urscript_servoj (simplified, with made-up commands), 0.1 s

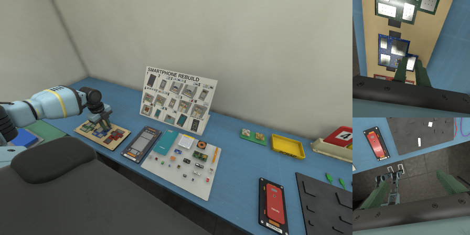R joints 21 117 14 124 120 -86 36, 335 -384 1141, 0 0 -100, 0 -100 0, 110. L joints 61 80 -56 77 86 -74 88, 403 626 845, -1 0 -100, 100 4 -1, 19. Torso joints 458. Base. Head 29 43. Camera 154 40 1380, 64 35 -68, 48 -88 0
right: servoj([0.3704, 2.0440, 0.2395, 2.1709, 2.0993, -1.5043, 0.6346])
right: rq_move(0)
left: servoj([1.0568, 1.3888, -0.9817, 1.3461, 1.4959, -1.2878, 1.5385])
left: rq_move(210)
set_torso([0.458])
set_base([0.000, 0.000, 0.0000])
set_head([0.4991, 0.7508])

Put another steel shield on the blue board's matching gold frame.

left: servoj([1.0576, 1.3904, -0.9810, 1.3483, 1.4963, -1.2888, 1.5398])
left: rq_move(187)
set_base([0.000, 0.000, -0.0001])
